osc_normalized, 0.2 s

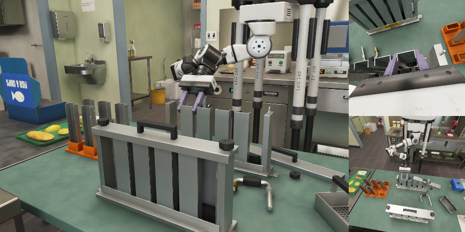R 787 9 166, 73 10 -68, 12 -99 -3, 42. Base. Camera 1484 522 387, -75 -61 -27, -63 78 -3

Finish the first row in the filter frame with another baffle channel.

[0.000, 0.000, 0.000, 0.000, 0.000, 0.000, -0.04, 0.000, 0.000, 0.000]
